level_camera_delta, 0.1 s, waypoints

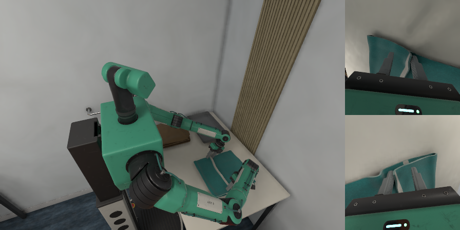R 350 1049 560, -45 88 -16, -82 -48 -30, 40. L 262 1046 811, -44 88 -18, 82 48 31, 40. Base. Camera 1080, -2 62 79, 100 2 0

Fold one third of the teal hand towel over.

R501495500 L502495501500500500500 B500500499
